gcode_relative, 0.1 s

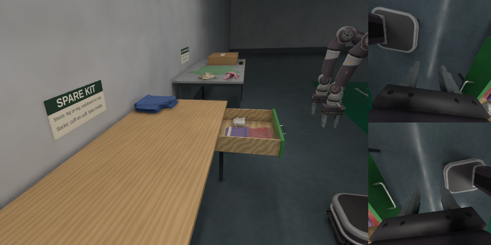R 379 -243 829, 1 0 -100, -100 1 -1, 49. L 376 -15 833, 0 -1 -100, 100 0 0, 49. Base. Camera 862 1402 1401, 24 -89 -38, -97 -25 -5

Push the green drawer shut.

T1 G91 G1 X8.8 Y5.4 Z-4.6 A0.1 B-0.3 C0.0 S49.0
